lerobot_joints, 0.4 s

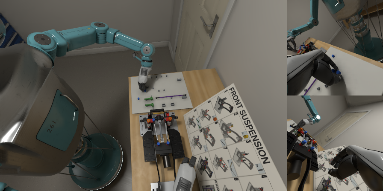R joints 49 19 -13 71 82 -68 -66, 631 -145 145, 35 45 -82, 29 79 55, 12, tips 15 33 124, 21 60 125, 4 60 125. L joints 62 58 -68 82 111 -75 -87, 445 305 23, 0 0 -100, 19 98 0, 10, tips 16 -29 124, 15 -64 125, 6 -44 73. Torso joints 322. Base. Camera 507 -228 732, -7 55 -83, 100 4 -6
{"right_j1.pos": 49.3, "right_j2.pos": 19.1, "right_j3.pos": -12.7, "right_j4.pos": 70.6, "right_j5.pos": 82.2, "right_j6.pos": -67.7, "right_j7.pos": -66.3, "right_grip.pos": 13, "right_thumb_x.pos": 14.8, "right_thumb_y.pos": 32.8, "right_thumb_z.pos": 124.3, "right_index_x.pos": 21.5, "right_index_y.pos": 59.7, "right_index_z.pos": 125.1, "right_middle_x.pos": 4.1, "right_middle_y.pos": 60.1, "right_middle_z.pos": 125.0, "left_j1.pos": 61.8, "left_j2.pos": 58.0, "left_j3.pos": -68.0, "left_j4.pos": 82.1, "left_j5.pos": 111.2, "left_j6.pos": -75.0, "left_j7.pos": -87.2, "left_grip.pos": 11, "left_thumb_x.pos": 15.5, "left_thumb_y.pos": -28.8, "left_thumb_z.pos": 124.1, "left_index_x.pos": 15.1, "left_index_y.pos": -64.3, "left_index_z.pos": 125.3, "left_middle_x.pos": 6.2, "left_middle_y.pos": -43.9, "left_middle_z.pos": 73.4, "t1.pos": 322.1, "forward.pos": 0.0, "left.pos": 0.0, "turn_left.pos": 0.0}

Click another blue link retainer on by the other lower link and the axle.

{"right_j1.pos": 49.4, "right_j2.pos": 19.1, "right_j3.pos": -12.7, "right_j4.pos": 70.6, "right_j5.pos": 82.1, "right_j6.pos": -67.7, "right_j7.pos": -66.3, "right_grip.pos": 12, "right_thumb_x.pos": 15.0, "right_thumb_y.pos": 32.9, "right_thumb_z.pos": 123.8, "right_index_x.pos": 21.5, "right_index_y.pos": 59.9, "right_index_z.pos": 125.2, "right_middle_x.pos": 4.1, "right_middle_y.pos": 60.3, "right_middle_z.pos": 125.1, "left_j1.pos": 61.7, "left_j2.pos": 58.0, "left_j3.pos": -68.1, "left_j4.pos": 82.0, "left_j5.pos": 111.1, "left_j6.pos": -74.9, "left_j7.pos": -87.2, "left_grip.pos": 3, "left_thumb_x.pos": 15.1, "left_thumb_y.pos": -34.3, "left_thumb_z.pos": 124.2, "left_index_x.pos": 15.9, "left_index_y.pos": -58.4, "left_index_z.pos": 125.4, "left_middle_x.pos": 6.2, "left_middle_y.pos": -44.1, "left_middle_z.pos": 73.9, "t1.pos": 322.1, "forward.pos": 0.0, "left.pos": 0.0, "turn_left.pos": 0.0}
